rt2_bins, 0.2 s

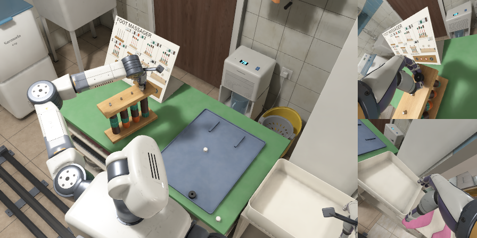R 354 -517 272, 0 0 -100, 100 0 0, 96, tips 15 -12 123, 21 106 124, 4 106 125, -13 107 122, -28 104 102. L 616 352 215, -1 0 -100, -88 -48 0, 23, tips 15 -28 124, 24 -66 125, 6 -66 125, -10 -40 62, -21 -39 56. Base. Camera -203 -269 1186, 57 31 -76, 48 -88 0

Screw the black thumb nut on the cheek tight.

0 128 128 128 128 128 128 0 128 128 128 128 128 128 128 128 128 128 128 128 128 128 128 128 128 127 128 129 52 234 128 128 128 128 128 128 128 128 128 128 128 127 128 128 127 128 128 128
